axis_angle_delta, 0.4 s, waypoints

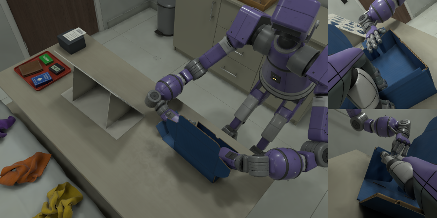R 489 -143 -7, -13 54 -83, 10 84 53, 30, tips 56 104 74, 26 143 97, 4 154 101, -21 143 99. L 521 93 55, 1 -16 -99, -3 99 -16, 12, tips 15 -16 124, 20 -43 123, 7 -44 124, -12 -49 120. Base. Camera 1121 340 1121, -45 -45 -77, -73 68 3

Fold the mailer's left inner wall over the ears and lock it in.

right position: -0.1 -0.2 -1.1; rotation: -0.75 0.65 -0.10 2.5; gripper: 1.5; index: 0.2 -1.0 1.0; middle: 0.0 0.0 0.0; ring: -0.4 -0.5 0.6
left position: 0.0 0.9 -1.4; rotation: 1.00 0.07 -0.01 6.6; gripper: 0.0; thumb: 0.2 -2.6 -0.6; index: -0.1 1.1 -0.6; middle: -0.1 0.8 -0.5; ring: 0.0 0.0 0.0
base: 0.0 0.0 0.0
